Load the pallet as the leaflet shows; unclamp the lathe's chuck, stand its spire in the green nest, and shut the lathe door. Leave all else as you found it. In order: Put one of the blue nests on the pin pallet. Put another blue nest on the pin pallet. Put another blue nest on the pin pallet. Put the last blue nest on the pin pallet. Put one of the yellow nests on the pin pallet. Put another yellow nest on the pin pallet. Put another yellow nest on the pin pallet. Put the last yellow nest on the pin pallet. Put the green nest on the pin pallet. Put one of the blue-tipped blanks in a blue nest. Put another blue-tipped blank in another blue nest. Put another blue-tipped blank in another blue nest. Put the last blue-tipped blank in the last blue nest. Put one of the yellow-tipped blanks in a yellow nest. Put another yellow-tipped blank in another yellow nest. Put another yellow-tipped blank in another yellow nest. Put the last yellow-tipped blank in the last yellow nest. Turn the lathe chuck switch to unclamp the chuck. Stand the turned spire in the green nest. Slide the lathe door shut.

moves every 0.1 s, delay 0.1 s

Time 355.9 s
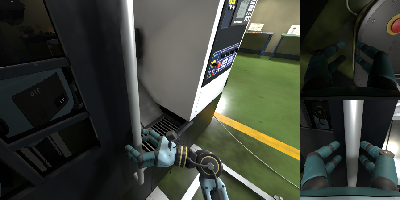C534 R489582314404499528528500596042t519471631i519529631m481529631r481471631e554623235 L443752239500600500600500500022t518519631i519481631m481481631r481519631e433622227 E500534

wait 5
R501500500
hold
hold
hold
Rt500505500i500495500m500495500r500505500
hold
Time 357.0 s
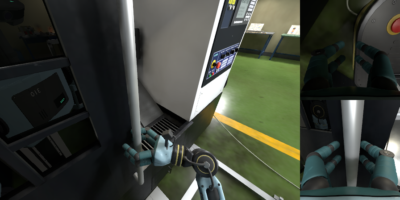C534 R487582315404500528528500596042t519471631i519529631m481529631r481471631e553623236 L443752239500600500600500500022t518519631i519481631m481481631r481519631e433622227 E500534

Rt500505500i500494500m500495500r500505500
Rt500505500i500495500m500495500r500505500
Rt500506498i500490497m500490497r500511497
Rt500502500i500498500m500497500r500503500
Rt500508498i500487496m500487496r500513496
